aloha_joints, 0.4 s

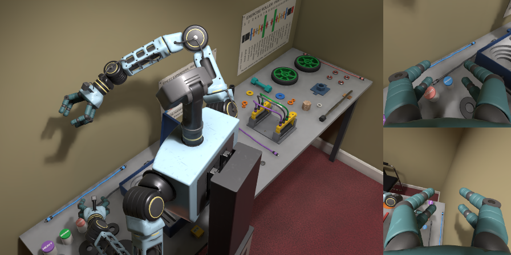R joints 148 20 -137 104 35 20 167, 497 88 571, 29 85 -44, 94 -16 31, 44, tips 18 -30 131, 19 30 131, -19 30 131, -19 -30 131. L joints -22 25 -10 113 61 -30 32, 445 138 157, 70 -57 -43, -68 -71 -16, 60, tips 18 38 131, 19 -38 131, -19 -38 131, -19 38 131. Torso joints 817. Base. Camera -381 717 1447, 38 -62 -68, -86 -52 0
[-0.390, 0.430, -0.170, 1.974, 1.058, -0.517, 0.555, 0.54, 0.018, 0.038, 0.131, 0.019, -0.038, 0.131, -0.019, -0.038, 0.131, -0.019, 0.038, 0.131, 2.584, 0.351, -2.384, 1.807, 0.614, 0.352, 2.921, 0.40, 0.018, -0.030, 0.131, 0.019, 0.030, 0.131, -0.019, 0.030, 0.131, -0.019, -0.030, 0.131, 0.817, 0.000, 0.000, 0.000]

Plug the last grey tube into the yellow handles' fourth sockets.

[-0.394, 0.417, -0.173, 1.984, 1.029, -0.522, 0.568, 0.54, 0.018, 0.038, 0.131, 0.019, -0.038, 0.131, -0.019, -0.038, 0.131, -0.019, 0.038, 0.131, 2.592, 0.373, -2.389, 1.825, 0.611, 0.353, 2.914, 0.40, 0.018, -0.030, 0.131, 0.019, 0.030, 0.131, -0.019, 0.030, 0.131, -0.019, -0.030, 0.131, 0.817, 0.020, 0.066, -0.088]
